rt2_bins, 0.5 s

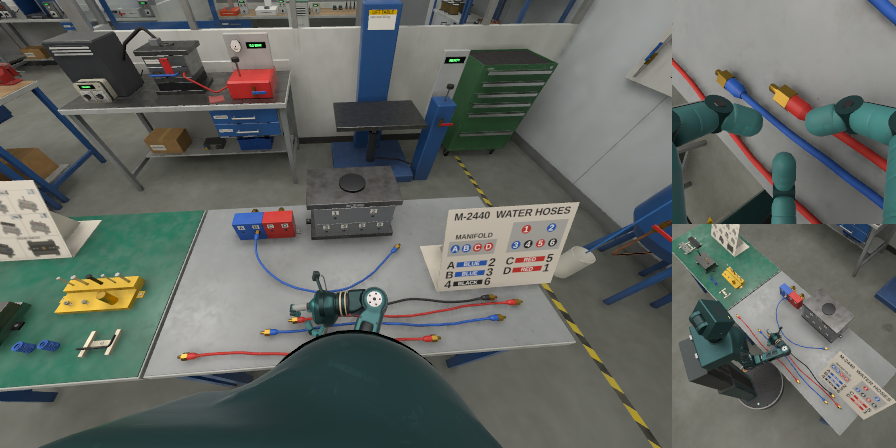R 288 161 51, -13 62 -77, 16 -76 -63, 35, tips 0 -26 136, 22 13 136, -22 13 136. Base. Camera 104 17 767, 61 14 -78, 22 -98 0

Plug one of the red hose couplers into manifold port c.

0 99 129 119 121 178 95 195 128 128 128 128 128 128 128 128 128 128 128 128
